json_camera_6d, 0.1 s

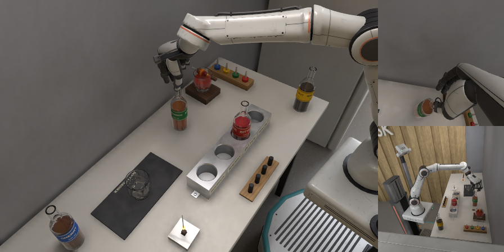R -55 -153 1063, 3 66 75, -47 -65 59, 32, tips 21 40 176, 34 93 178, 9 94 178, -14 57 94, -31 56 85. Base. Camera 916, -3 -67 -74
{"arm": {"position": [-0.055, -0.153, 1.063], "rotation": [-0.882, 0.368, -0.295, -0.471, -0.652, 0.594], "gripper": 0.032, "thumb": [0.021, 0.040, 0.176], "index": [0.034, 0.093, 0.178], "middle": [0.009, 0.094, 0.178], "ring": [-0.014, 0.057, 0.094], "little": [-0.031, 0.056, 0.085]}, "base": [0.000, 0.000, 0.000]}

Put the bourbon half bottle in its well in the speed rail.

{"arm": {"position": [-0.043, -0.153, 1.062], "rotation": [-0.882, 0.370, -0.291, -0.470, -0.650, 0.597], "gripper": 0.032, "thumb": [0.021, 0.040, 0.176], "index": [0.034, 0.093, 0.178], "middle": [0.009, 0.093, 0.178], "ring": [-0.014, 0.057, 0.094], "little": [-0.030, 0.056, 0.085]}, "base": [0.000, 0.000, 0.000]}
